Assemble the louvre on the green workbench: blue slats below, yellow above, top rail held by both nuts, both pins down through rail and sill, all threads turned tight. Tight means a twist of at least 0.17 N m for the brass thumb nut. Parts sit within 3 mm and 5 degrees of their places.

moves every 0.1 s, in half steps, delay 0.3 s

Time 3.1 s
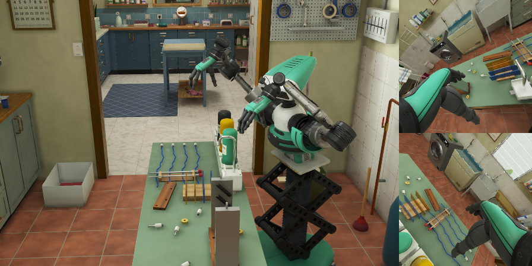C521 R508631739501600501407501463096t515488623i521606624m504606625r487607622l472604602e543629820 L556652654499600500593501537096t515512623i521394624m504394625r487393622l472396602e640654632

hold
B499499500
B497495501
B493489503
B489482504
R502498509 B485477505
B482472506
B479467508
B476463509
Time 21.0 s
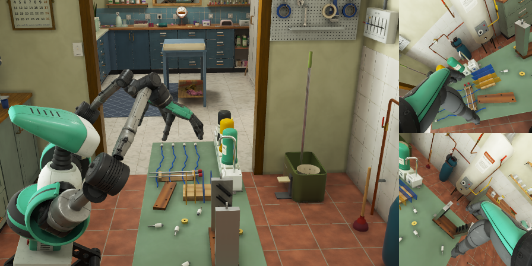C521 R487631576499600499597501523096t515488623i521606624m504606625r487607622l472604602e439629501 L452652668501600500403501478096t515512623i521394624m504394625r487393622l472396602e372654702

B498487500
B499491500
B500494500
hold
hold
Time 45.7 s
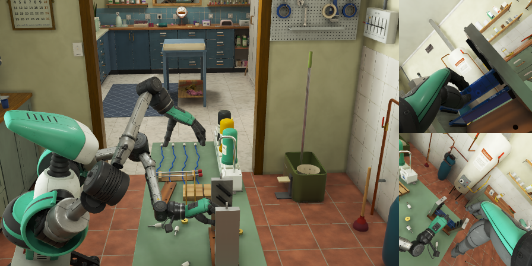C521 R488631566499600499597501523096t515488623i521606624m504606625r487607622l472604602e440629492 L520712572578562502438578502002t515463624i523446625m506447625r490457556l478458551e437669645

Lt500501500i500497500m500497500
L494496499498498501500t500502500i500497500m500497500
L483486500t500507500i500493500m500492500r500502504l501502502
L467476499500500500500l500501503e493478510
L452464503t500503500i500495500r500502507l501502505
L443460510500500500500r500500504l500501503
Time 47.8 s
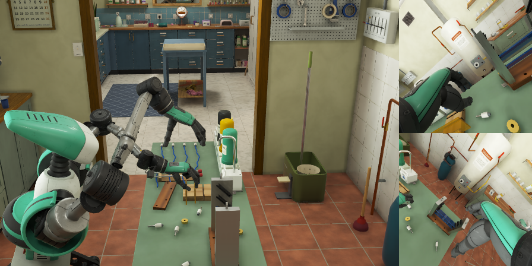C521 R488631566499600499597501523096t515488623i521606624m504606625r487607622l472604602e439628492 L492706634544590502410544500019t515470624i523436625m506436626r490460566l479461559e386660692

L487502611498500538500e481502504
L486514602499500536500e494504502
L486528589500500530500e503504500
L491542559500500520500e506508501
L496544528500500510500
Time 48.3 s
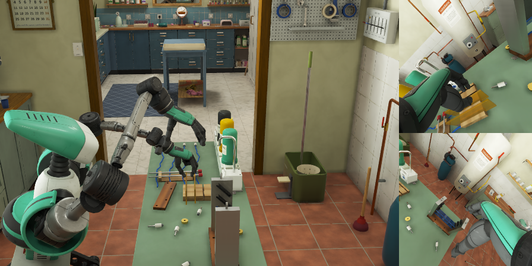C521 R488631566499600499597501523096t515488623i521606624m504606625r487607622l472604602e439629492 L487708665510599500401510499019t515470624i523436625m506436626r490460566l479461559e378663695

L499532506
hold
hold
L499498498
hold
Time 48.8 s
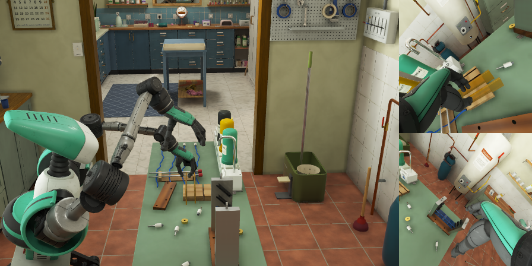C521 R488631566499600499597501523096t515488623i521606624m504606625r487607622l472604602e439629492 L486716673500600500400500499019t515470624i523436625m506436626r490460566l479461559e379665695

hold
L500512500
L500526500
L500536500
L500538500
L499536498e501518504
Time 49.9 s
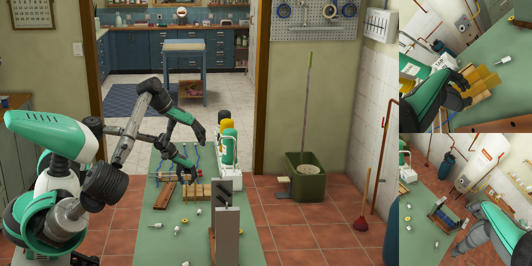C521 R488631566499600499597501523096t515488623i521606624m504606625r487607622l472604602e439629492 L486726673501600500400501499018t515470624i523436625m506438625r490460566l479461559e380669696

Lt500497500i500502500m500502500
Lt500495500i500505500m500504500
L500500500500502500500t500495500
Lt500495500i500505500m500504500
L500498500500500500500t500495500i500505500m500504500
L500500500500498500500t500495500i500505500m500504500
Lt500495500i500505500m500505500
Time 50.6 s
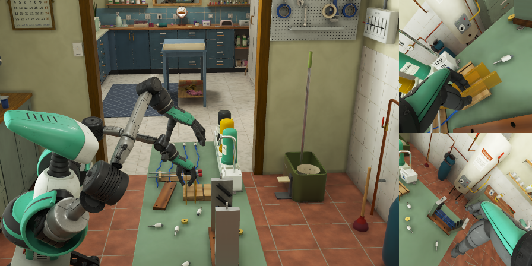C521 R488631566499600499597501522096t515488623i521606624m504606625r487607622l472604602e439629492 L486727673501600500400501500009t515465625i523441625m506442625r490460566l479461559e379669696

L499500498t500498499i500501499m500500499
Lt501491497i499503498m500503498r500500499
Lt502485494i498506497m499505497r500500497l500499498
L500496500t502482493i498509497m499508496l501500497
L500482500r500500497
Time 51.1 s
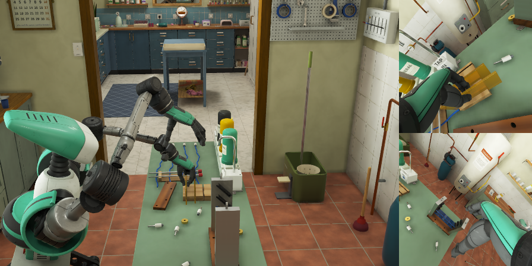C521 R488631566499600499597501523096t515488623i521606624m504606625r487607622l472604602e439629492 L486726673501600500400501499003t515463625i524445626m506444625r490460566l479461559e380669696

L500462500t502484494r500500497l501499497
L500442500r500500497l500500497
L499428498r500500497
L498414491r500500497l500500498
L502404479499500496500
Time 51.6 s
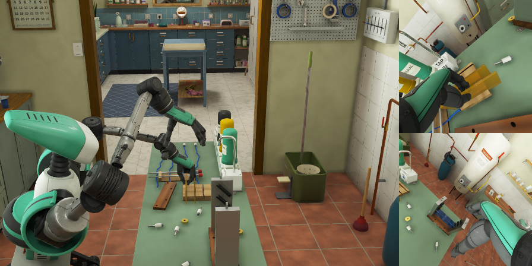C521 R488631566499600499597501523096t515488623i521606624m504606625r487607622l472604602e439629492 L486722673501600500400501499001t515461624i524445625m506445625r490460562l479461555e379668696

L505418449501500487500
L508440420502500479500r500499498l500499499e502482496
L508460402501500474500e508482494
L510468396500500473500e514478492
L509472394500500473500r499499499l500499499
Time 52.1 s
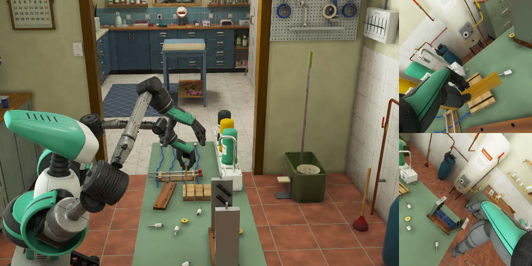C521 R488631566499600499597501523096t515488623i521606624m504606625r487607622l472604602e439629492 L487702666507600500400507499001t515461624i524445625m506445625r490460558l479461553e379664695

L509474394500500473500
L509474394500500473500
L509474394500500473500r500498499l500499499
L509474394501500472500e554470472
L509474394501498472500e562470467
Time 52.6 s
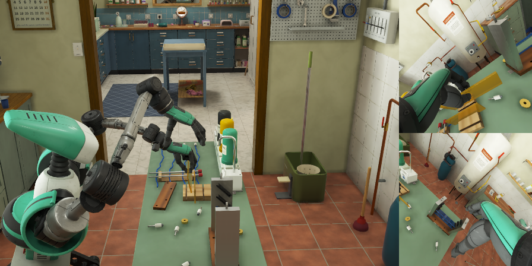C521 R488631566499600499597501523096t515488623i521606624m504606625r487607622l472604602e439629492 L490695640530595501405530499001t515461624i524445625m506445625r490459557l478459551e386659692

L509474394499500471500e568472457
L509474394499500471500e572476452
L509474394500500473500e575474443
L511474393500500473500e579480432
L512476394501500472500e577482423
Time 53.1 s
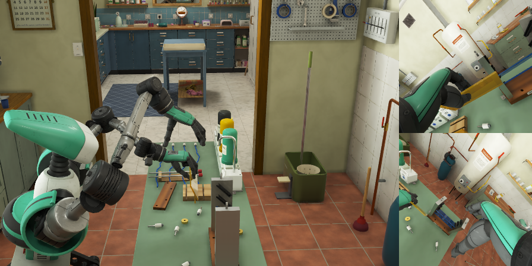C521 R488631566499600499597501522096t515488623i521606624m504606625r487607622l472604602e439629492 L493688610554584501416554499001t515461624i524445625m506445625r490457556l478458550e402652683

L509476394501500472500e573484417
L509476397500500473500e566488411
L507478405501500474500e556492411
L506480424499500478500e541494428
L504486445499500486500e527496445
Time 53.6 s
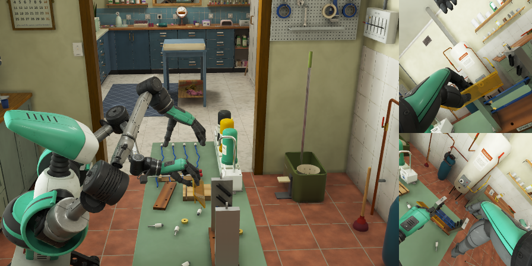C521 R488631566499600499597501523096t515488623i521606624m504606625r487607622l472604602e439629492 L496682586571571502429571499001t515461624i524445625m506445625r490457556l478458550e421647663

L501490472498500491500
hold
hold
hold
hold
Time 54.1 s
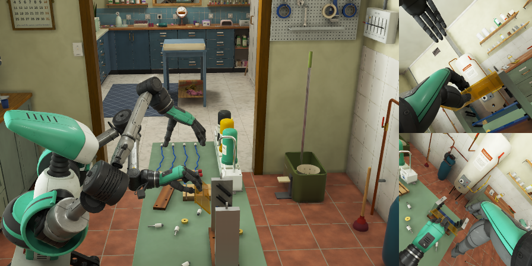C521 R488631566499600499597501523096t515488623i521606624m504606625r487607622l472604602e439629492 L498678571580560502440580498001t515461624i524445625m506445625r490457556l478458550e427646651

hold
L503506500499500498500
L508514501495500496500
L520524500
L530530500
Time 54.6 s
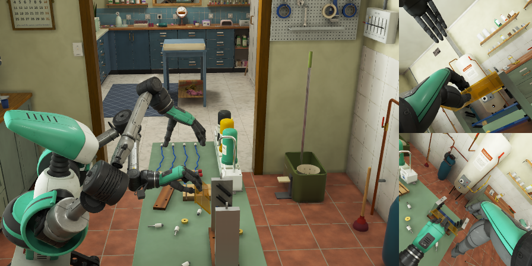C521 R488631566499600499597501523096t515488623i521606624m504606625r487607622l472604602e439629492 L498678571580560501440580498001t515461624i524445625m506445625r490457556l478458550e427647651

L533532501
L528528501e510514490
L516516501
hold
hold
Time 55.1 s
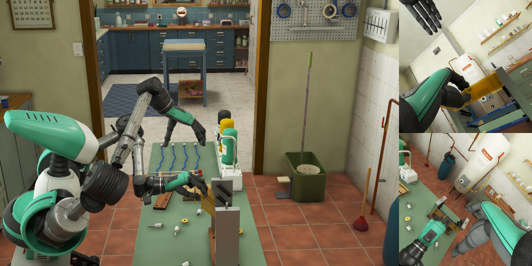C521 R488631566499600499597501522096t515488623i521606624m504606625r487607622l472604602e439629492 L505686571580559500441580496001t515461624i524445625m506445625r490457556l478458550e431652649

L498498501
hold
L504504502500498497500
L508508501
L514514499
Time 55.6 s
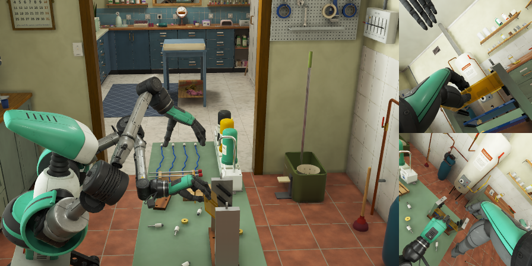C521 R488631566499600499597501523096t515488623i521606624m504606625r487607622l472604602e439628492 L506687571581559500441581496001t515461624i524445625m506445625r490457556l478458550e431652649

L517516500
L522522499
L527526500
L530530500e511518487
L531530502e509516488
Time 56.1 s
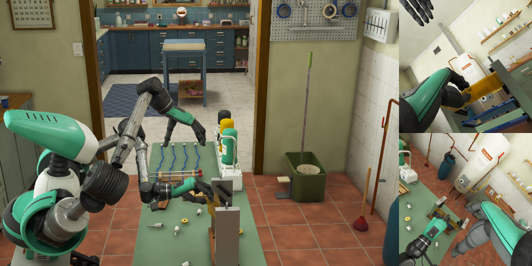C521 R488631566499600499597501522096t515488623i521606624m504606625r487607622l472604602e439628492 L510691572581558501442581496001t515461624i524445625m506445625r490457556l478458550e433655647

L528526501e509516486
L524522502
L514516502
hold
hold
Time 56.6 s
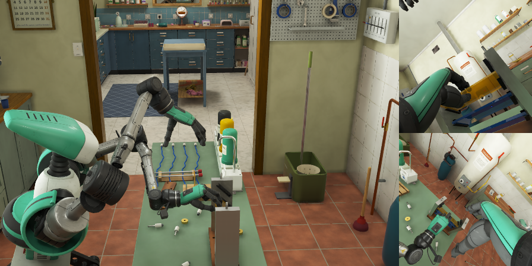C521 R488631566499600499597501523096t515488623i521606624m504606625r487607622l472604602e439628492 L518699572581559501442581496001t515461624i524445625m506445625r490457556l478458550e435660645

hold
Lt501488496i499507497m500506498
L499498498502502499500t500496499i500502499m500502499
Lt500501500i500499500m500499500
L498498501500500500500t500501500i500498500
Lt500501500i499498500m500498500
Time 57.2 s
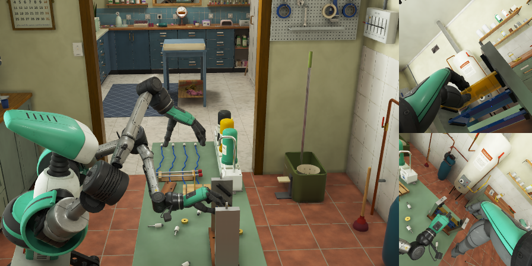C521 R488631566499600499597501523096t515488623i521606624m504606625r487607622l472604602e439628492 L519700572581558501442581496001t514461624i524445625m506445625r490457556l478458550e435660644

L497498500t500502500i500497500m500497500
L484490499t500505499i500494500m500494500r500501501l500501501
L469478498t501507499i500494500m500494500r500501502l501503503
L454466502t501506500i500495500r500502506l500501504e487476517
L447462509500500503500r500501504l501502504e482468523
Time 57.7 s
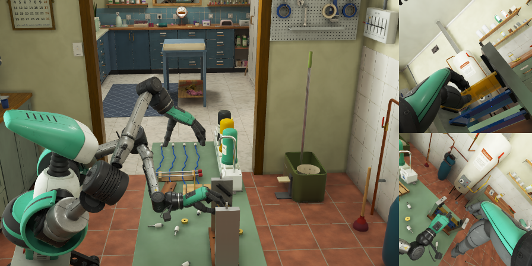C521 R488631566499600499597501523096t515488623i521606624m504606625r487607622l472604602e439628492 L517698572581558501442581496011t514466624i524440625m506439625r490458556l478459551e435660645

Re500502500 L447472536499500513500r500501507l501501505e468466548
L454484569499500523500l501501504e453470577
L459496592501500532500r500501504l500500503e437474596
L463498602500500534500r500500502e427480596
L464502603499500536500l500500501e420488591
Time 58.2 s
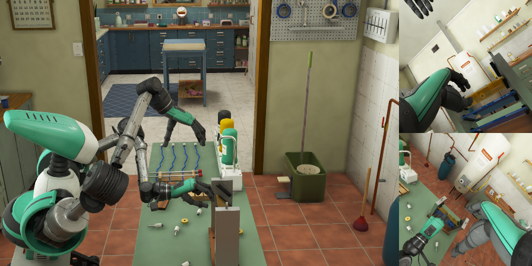C521 R488631566499600499597501523096t515488623i521606624m504606625r487607622l472604602e439629492 L504692581575566500434575496020t515471624i524436625m506436625r490459565l479461558e428653655

L467504604499502536500e414496586
L473506605500502534500e413502577
L478508605501500532500e417506563
L485514605500500530500e425514553
L492514608500500527500e429516545
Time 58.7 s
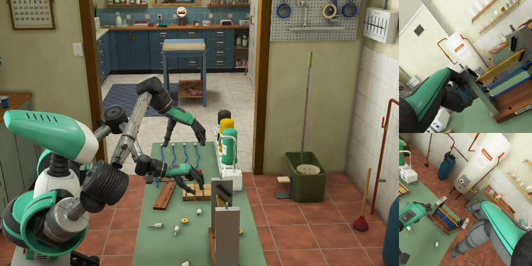C521 R488631566499600499597501523096t515488623i521606624m504606625r487607622l472604602e439629492 L495694607552586500414552497020t515471625i524436625m506436625r490460566l478461559e408650678

L498518608500502527500
L502520608501502524500
L505522605501500524500
L507524607502500523500e471514514
L507522607502500523500
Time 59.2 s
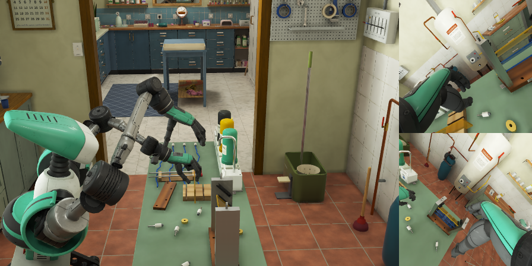C521 R488631566499600499597501523096t515488623i521606624m504606625r487607622l472604602e439629492 L494698632533594499406533498020t515471625i524436625m506436625r490459566l478461559e391656689

L507520607501500522500
L505524605499500523500
L507526604499502523500
L507536594501502522500e507506500
L505546578502500516500e513504498
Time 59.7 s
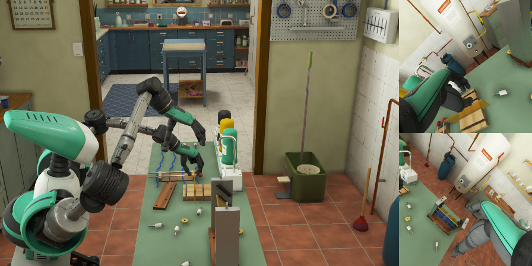C521 R488631566499600499597501523096t515488623i521606624m504606625r487607622l472604602e439629492 L495705662511599499401511498020t515471625i524436625m506436625r490459566l478461559e385660692

L503550548503500510500
L501546522
L500528503
hold
L499500498
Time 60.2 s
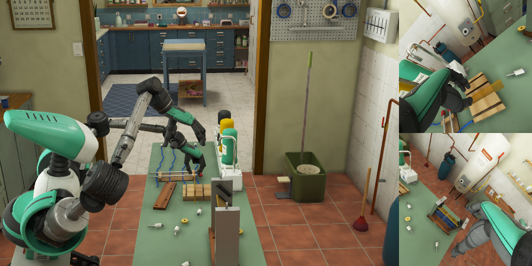C521 R488631566499600499597501523096t515488623i521606624m504606625r487607622l472604602e439628492 L496716676501600500400501499020t515471625i524436625m506436625r490459566l478461559e388662692

hold
L500500500
L500512500
L500526500
L499536498
L498536501
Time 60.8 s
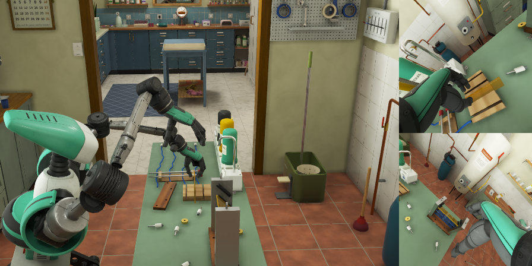C521 R488631566499600499597501523096t515488623i521606624m504606625r487607622l472604602e439628492 L496717676501600500400501499020t515471625i524436625m506436625r490459566l478461559e388663693

L498534501
L500530500
L499520498
hold
hold
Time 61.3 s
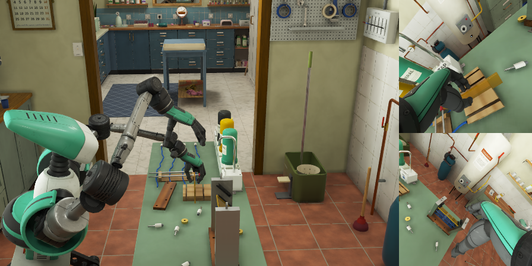C521 R488631566499600499597501523096t515488623i521606624m504606625r487607622l472604602e439628492 L496726676501600500400501499020t515471625i524436625m506436625r490459566l478461559e389666693

hold
Lt500494500i500505500m500505500
L500498500500502500500
Li500505500m500505500
L500500500500498500500t500495500i500506500m500505500
Lt500495500i500505500m500505500
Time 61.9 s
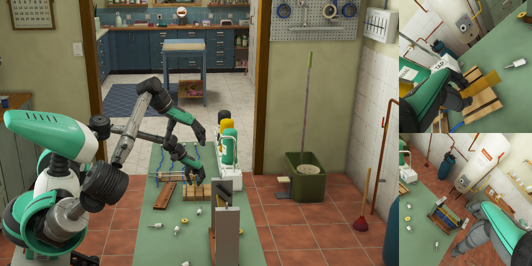C521 R488631566499600499597501523096t515488623i521606624m504606625r487607622l472604602e439628492 L496728676501600500400501500011t515466625i524440626m506441625r490459566l478461559e389666693

Lt500495500i500506500m500505500
L500498500t500499500i500506500m500505500
Lt500494497i499504498m500503498
Lt501486495i498506497m500505497r500500497l501499498
L498498501t502480492i498506496m499506496
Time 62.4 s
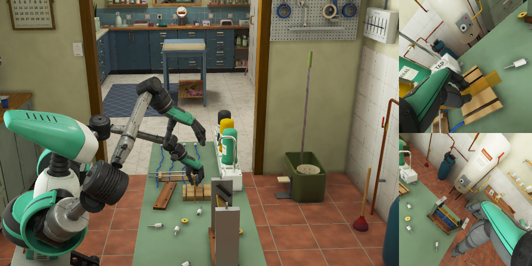C521 R488631566499600499597501523096t515488623i521606624m504606625r487607622l472604602e439628492 L496728676501600500400501498003t515463625i524445627m506445626r490459566l478461559e389666693

L500480500r500500497l501499497
L499460498i498509496m499507496r500500497
L499440498t502483494m500508496r500500497l500500498
L499426498t502484494r500500497l500500498
L500410490499500498500
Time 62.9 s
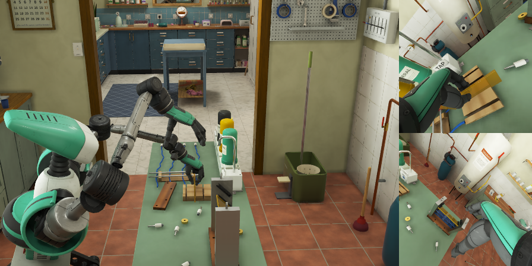C521 R488631566499600499597501523096t515488623i521606624m504606625r487607622l472604602e439628492 L496724676501600500400501498001t515461624i524445625m506445625r490459562l479460556e388665693

L499400476498500494500i498509497r500499497l500499498
L500414446501500487500e492476496
L501434417502500479500e494474495
L501452397501500474500r500499498l500499498
L501458393500500473500
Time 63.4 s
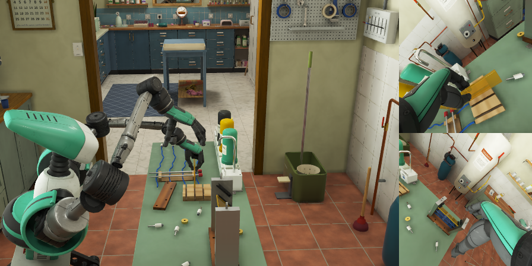C521 R488631566499600499597501523096t515488623i521606624m504606625r487607622l472604602e439629492 L496702669508600500400508498001t515461624i524446626m506445625r490459558l479459553e386661692

L499462391500500473500
L501462393500500473500r499499499e518478487
L501462393500500473500e524472482
L501462393500500473500
L499460391500500473500
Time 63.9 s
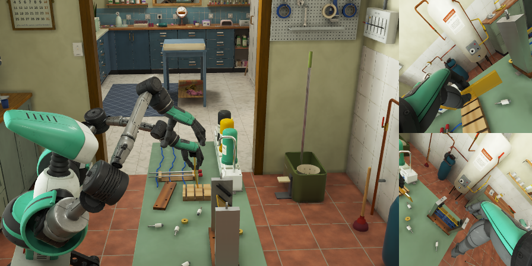C521 R488631566499600499597501522096t515488623i521606624m504606625r487607622l472604602e439629492 L497692642531595501405531498001t515461624i524446626m506445625r490458556l478458551e388656691

L501462393500500473500
L501464393500500473500e554468458
L501464393500498473500e558464450
L499462391501498472500e560466443
L501462393501500472500e563472437
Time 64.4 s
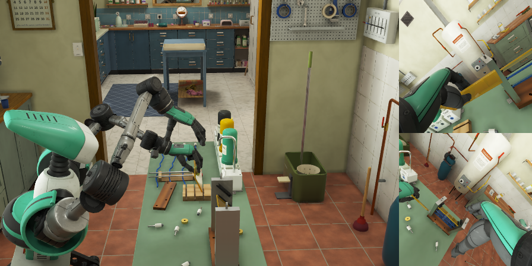C521 R488631566499600499597501523096t515488623i521606624m504606625r487607622l472604602e439629492 L498683617550586501414550498001t515461624i524446626m506445625r490457556l478458551e398649683

L501464393500500473500e562474429
L502462394500500473500e559474422
L500466396501500474500e556478417
L501466400501500474500e548482417
L501472420499500478500e537488428
